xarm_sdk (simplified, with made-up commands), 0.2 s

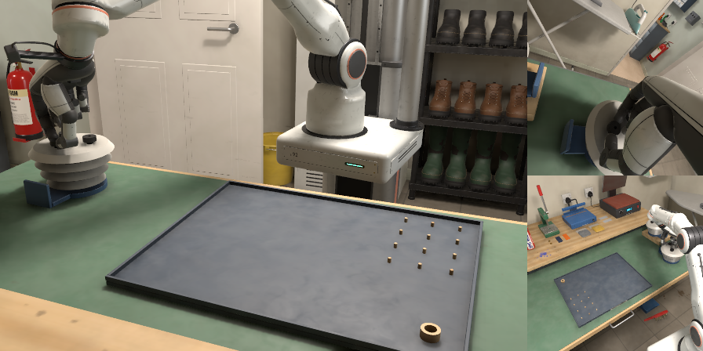R 669 -320 927, -2 1 -100, -35 -94 0, 13, tips 27 41 155, 25 89 157, 9 62 98, -14 58 89, -30 58 80. Base. Camera 1359 527 1263, -81 -46 -36, -50 87 0
arm.set_servo_cartesian([668.6, -319.5, 926.5, -179.9, 1.1, -20.3])
arm.set_gripper_position(83)
arm.move_thumb(26.6, 41.0, 154.8)
arm.move_index(24.8, 88.8, 157.0)
arm.move_middle(9.1, 62.4, 98.3)
arm.move_ring(-14.0, 58.2, 88.5)
arm.move_little(-30.4, 57.7, 79.5)
base.move(0.0, 0.0, 0.0)

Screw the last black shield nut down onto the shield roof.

arm.set_servo_cartesian([668.7, -319.8, 925.9, -180.0, 1.2, -20.3])
arm.move_thumb(15.4, 42.1, 154.8)
arm.move_index(35.1, 87.7, 156.9)
arm.move_middle(9.1, 62.4, 97.6)
arm.move_ring(-14.1, 58.2, 88.1)
arm.move_little(-30.3, 57.7, 79.2)
